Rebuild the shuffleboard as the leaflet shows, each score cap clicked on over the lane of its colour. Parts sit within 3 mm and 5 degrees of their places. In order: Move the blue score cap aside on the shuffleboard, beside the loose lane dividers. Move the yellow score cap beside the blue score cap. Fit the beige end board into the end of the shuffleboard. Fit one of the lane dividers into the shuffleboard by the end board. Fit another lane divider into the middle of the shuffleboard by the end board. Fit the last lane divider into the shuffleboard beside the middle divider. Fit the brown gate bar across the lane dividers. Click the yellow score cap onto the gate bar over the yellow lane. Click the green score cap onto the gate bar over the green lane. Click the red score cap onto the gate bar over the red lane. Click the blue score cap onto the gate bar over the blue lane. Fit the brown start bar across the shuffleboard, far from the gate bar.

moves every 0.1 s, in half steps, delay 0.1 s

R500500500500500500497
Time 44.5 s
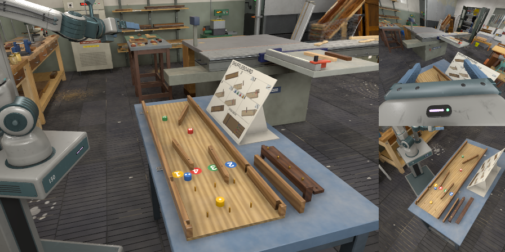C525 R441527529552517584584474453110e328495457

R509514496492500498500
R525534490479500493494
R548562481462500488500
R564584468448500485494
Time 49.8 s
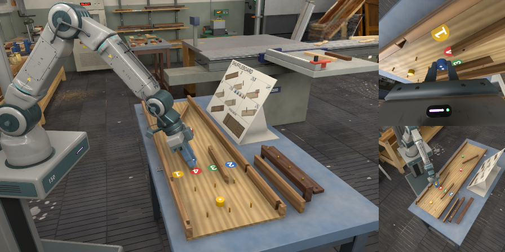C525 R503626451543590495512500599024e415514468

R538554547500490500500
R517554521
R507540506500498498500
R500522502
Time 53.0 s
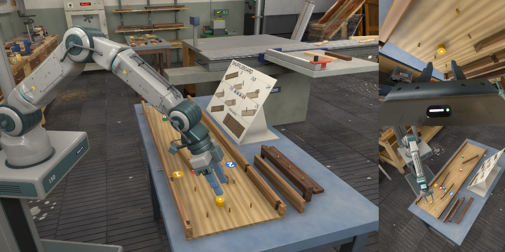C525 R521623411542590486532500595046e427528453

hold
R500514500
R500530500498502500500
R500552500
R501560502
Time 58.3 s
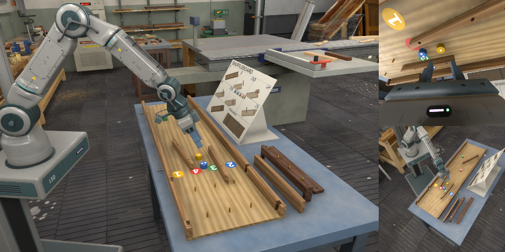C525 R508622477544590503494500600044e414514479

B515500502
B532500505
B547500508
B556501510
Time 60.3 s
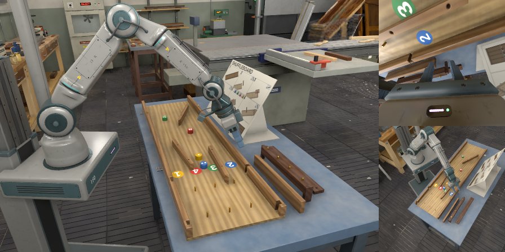C525 R546622474544590496509500600036e450516481

R545500425500572500497
R548498421500578500500
R548498421498578500496
R546498421498578500500
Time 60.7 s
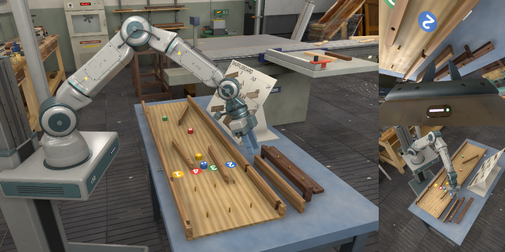C525 R555622459536590476557499582029e458527493

R544500424500576500500
R538500431500568500500
R531500442500558498496
R522500460499542498500
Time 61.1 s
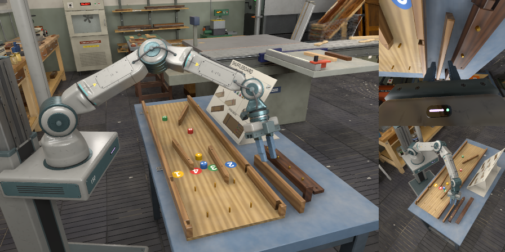C525 R564622444519590461590500545025e470546494

R515500473498528500500
R507500487500514500500
hold
hold
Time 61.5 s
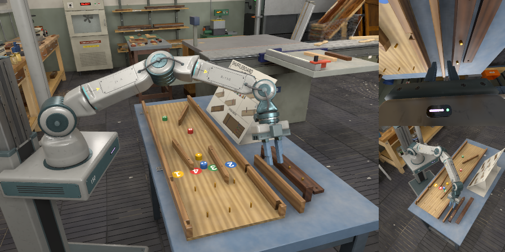C525 R566622439512590458596500528025e476555489

hold
hold
hold
R500512500
R500528500
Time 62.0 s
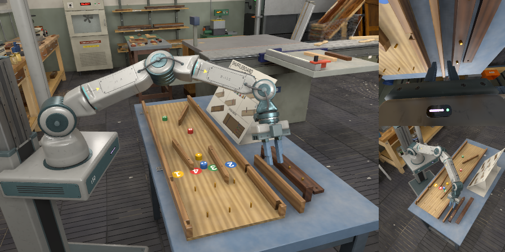C525 R566622439513590458596499528025e476555489

R498548500
R498558501500498502500
R498552501
R500538500
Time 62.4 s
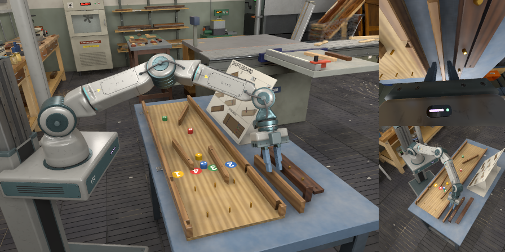C525 R566630439512590458596500528025e477558489

R500520500
hold
hold
R500498500500500498475
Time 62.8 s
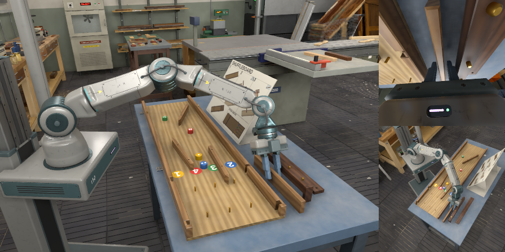C525 R566636439512590458596500529025e478561489

hold
R500500500500500500500
hold
hold
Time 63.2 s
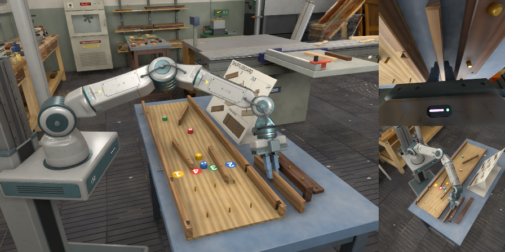C525 R566636440513590458596500529013e477561490

hold
R500484500
R499466498
R494442492500494500500
R486428482500486500500
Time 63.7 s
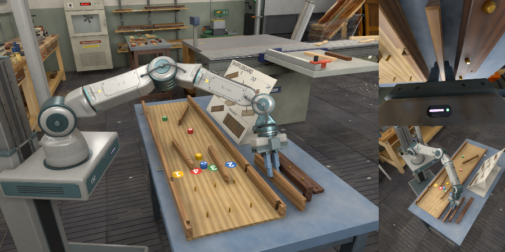C525 R566633439513590458596500529013e477559489

R472422462500466500500e463412499
R453432441500446500500
R436458424500432500500
R430482419500428500500
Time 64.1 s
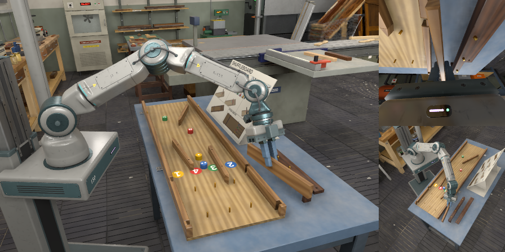C525 R561619433522590462587500550013e470542488

R430496419500424500500
R431498423500424500500
R430496425500426500500
R433496428500428500500
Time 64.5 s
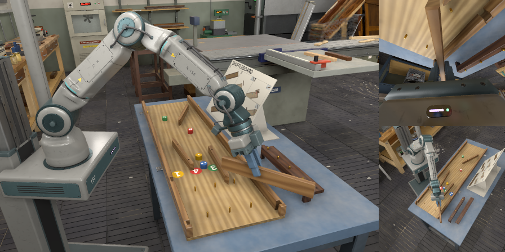C525 R547617416538590478550499586013e457520466

R433498428500428500500
R432498427500426500500
R434506432500434500500
R446516443500444500500
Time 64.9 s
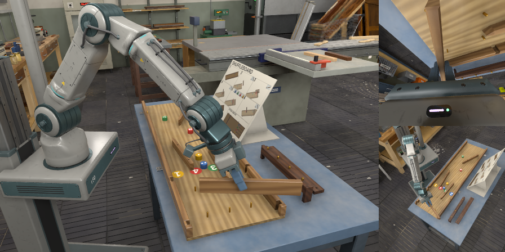C525 R533616402544590499502500600013e444514438

R464528464500464500500
R482532481500482500500
R493522496500494500500
R498510500
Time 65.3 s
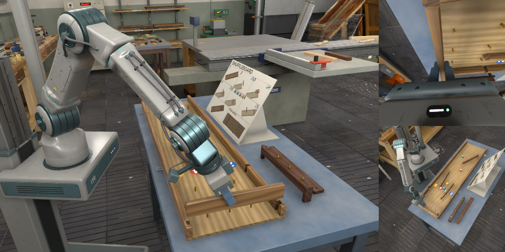C525 R525621393543590511474500597013e439517424

hold
hold
hold
R502500500500500498500
R502502500501500496500
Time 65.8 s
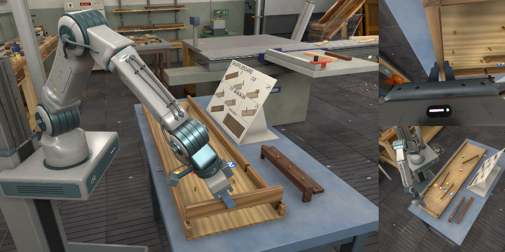C525 R524622393542590511473500596013e439517423

R501506502501500494500e499502496
R501508502
R502510500
R500510500
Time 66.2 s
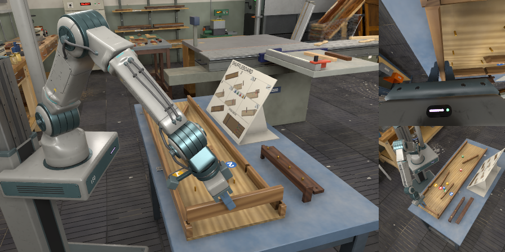C525 R525623393545589512473500596013e439518422

R498508500
R494506499
R494506499500500502500
R497506497499500504500
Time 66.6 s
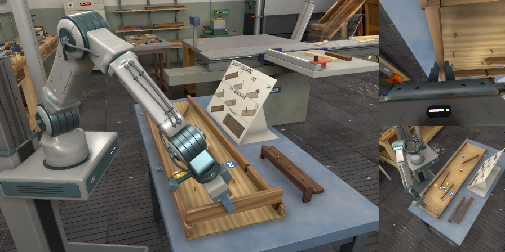C525 R524625393545589512473500596013e439518422

R498508500499500504500
R498508500499500504500
R498510500
R500512500
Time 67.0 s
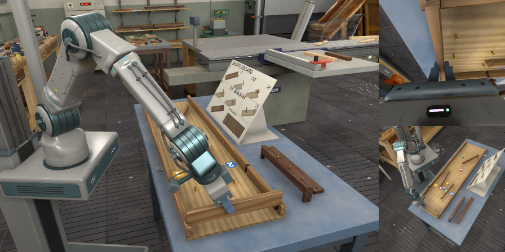C525 R525627393542590511473500596013e441519422

R500512500
R500510500
R500508500
R500508500
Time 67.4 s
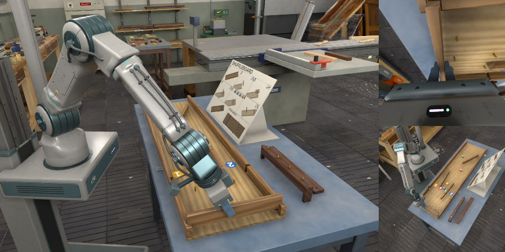C525 R525629393542590511473500596013e442520422

R500510500
R500510500
R500510500
R500510500
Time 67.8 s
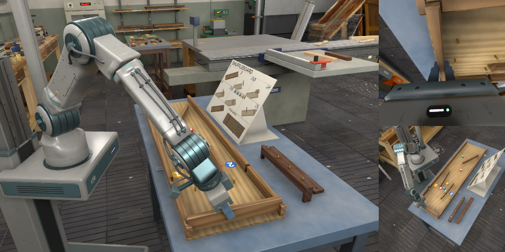C525 R525631393542590511473500596013e442521421

R500510500
R500508500
R500506500
R500506502
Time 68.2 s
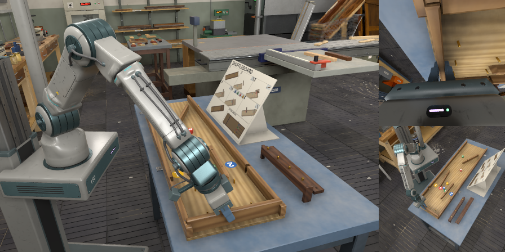C525 R525633393542590511474500596013e443522420

hold
R500500500
hold
hold
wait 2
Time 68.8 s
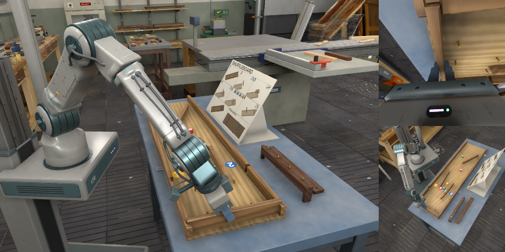C525 R525633393542590511473500596013e443522420

hold
R500500502500500500518
hold
hold
R500500500
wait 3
R500482500
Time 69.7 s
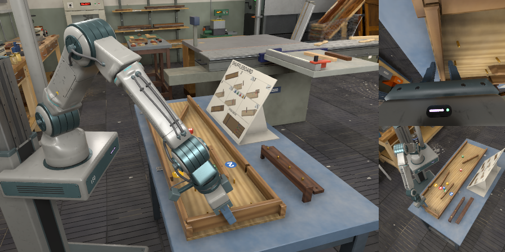C525 R525633393542590511473500596031e443522420

R500462500
R499430504
R494416515500506500500
R482428549500524502500
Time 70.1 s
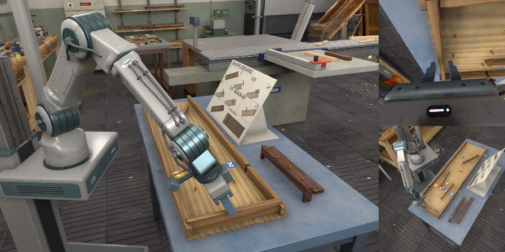C525 R524623394542590511474500596031e441519423

R466460588500542502500
R457488617500554502500
R454504620499558504500
R456510609501554504500
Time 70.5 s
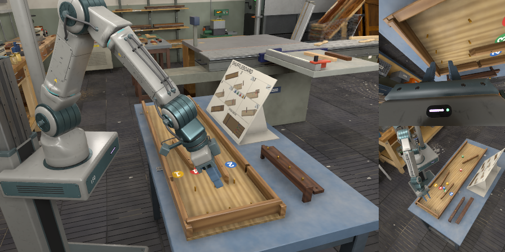C525 R518616412543590498504500600031e434507440

R461510598501548502500e487478596
R463510590500544502500e486486589
R466510586500540502500e489492592
R468508587501540502500e490498597
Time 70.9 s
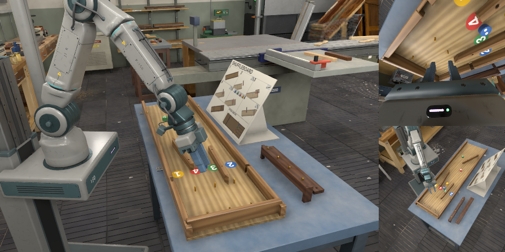C525 R510618432539591485536500593031e431501461

R466508586501540502500e486500598
R463508590501544502500e482506598
R462510596500546500503e478508596
R459510605500550500500e472512596
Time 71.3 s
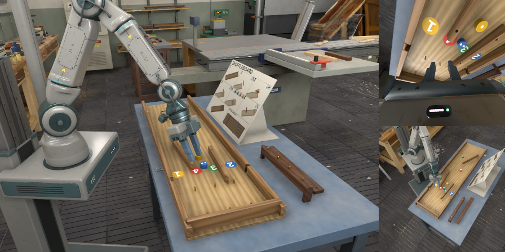C525 R503620449532592475561500579031e428501480

R455512616502554500500
R455510615502554500500
R458510603502548500503
R468508579501536502503
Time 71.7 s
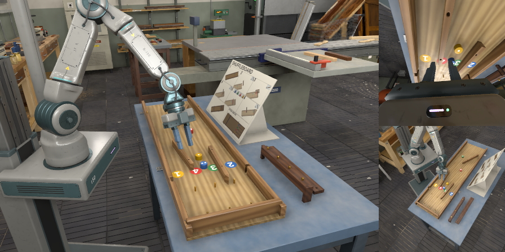C525 R494622472521592466585500552034e422505500

R478506554501526502500
R488504530502514500500
hold
R500500502
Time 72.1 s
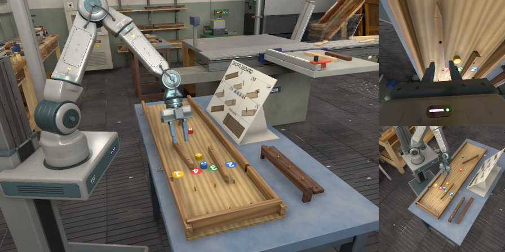C525 R490623482515592464593500538034e419508509

R500500500500500500500
hold
hold
hold
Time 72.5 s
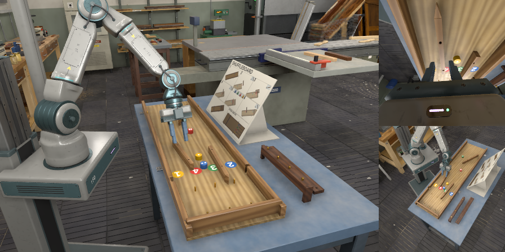C525 R490623482515592464593500538034e418508510

R502512499
R502528500
R502548500
R502556500500502500500
R500550498
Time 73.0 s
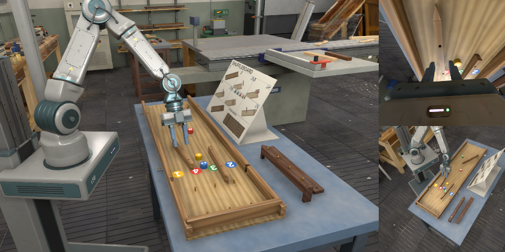C525 R490629482515592464593500538034e422510512

R500536500
R498518500
R498506500
hold
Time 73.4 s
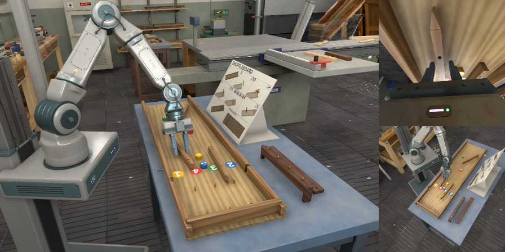C525 R490636482514592464593500537034e427515515

R500500500500500500465
R500500500
hold
hold
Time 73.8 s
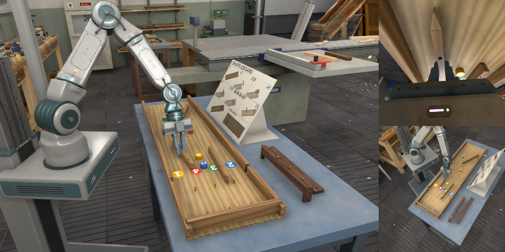C525 R490637482514592464593500537013e427515515

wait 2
R500484498
R501470494
R506456475
R513454450500502500500
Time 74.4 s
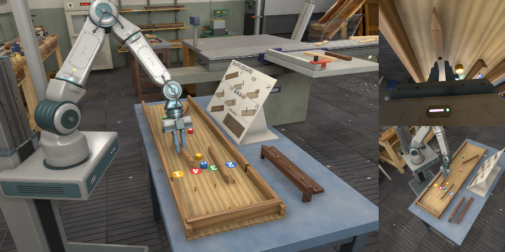C525 R490633481514592464593500537013e425513514

R521464417500504500500
R527480393500506500500
R529490382500506500500
R530494380500506500500
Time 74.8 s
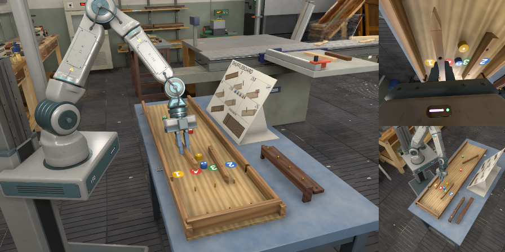C525 R494627464513592464594500534013e428509505

R530492380498506500500
R530492380498506500500
R529492382500506500500
R527496383500506500500
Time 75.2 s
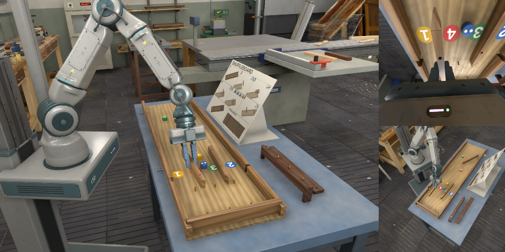C525 R501625439512592463595500530013e438509493

R523506399500506500500
R520516420
R512524451
R505526479
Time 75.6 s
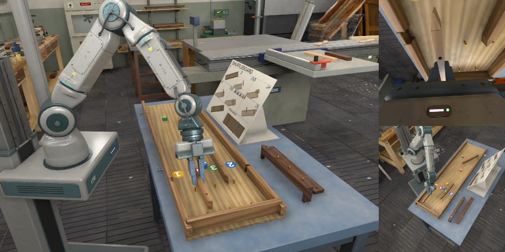C525 R505627420510592463596500527013e447512481

R501518496
hold
R500500500
hold
hold
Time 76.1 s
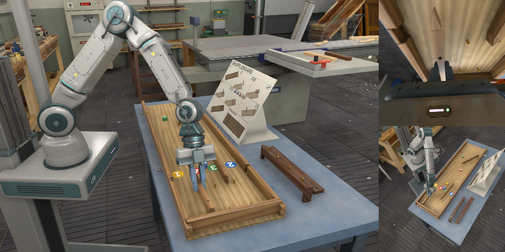C525 R505630418510592463596500527013e450515479

hold
R498500500500502498500
R499504498
R499508498
R498512500
R498512500
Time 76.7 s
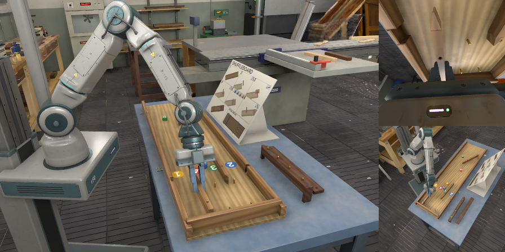C525 R505631418511592463597499526013e450515478

R500512500
R500510500
R500512500
R500512500
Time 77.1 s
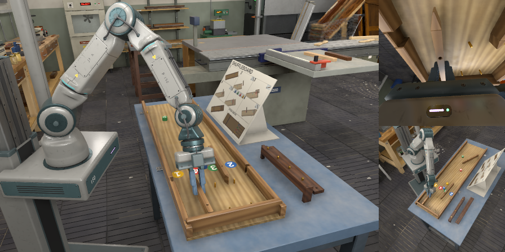C525 R505633418511592463597499526013e452516478

R500512500
R500510500
R500510500
R500508500
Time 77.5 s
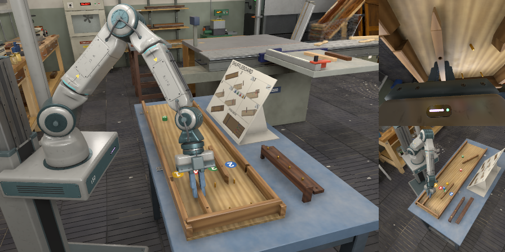C525 R505636418511592463597499526013e453517478

hold
R500504500
hold
hold
R500500500
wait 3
R500500500500500500519
